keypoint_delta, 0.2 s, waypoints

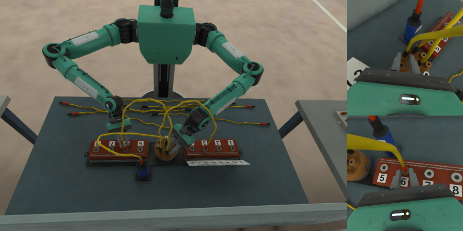R -187 853 417, 24 71 -66, -94 0 -34, 22. L 41 818 381, -57 70 -43, -61 -1 79, 23. Base. Camera 945, 6 81 58, 100 -7 0

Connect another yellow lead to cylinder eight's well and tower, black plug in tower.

R490482539505501501493500497 L523481533496499504502499497 B500500500
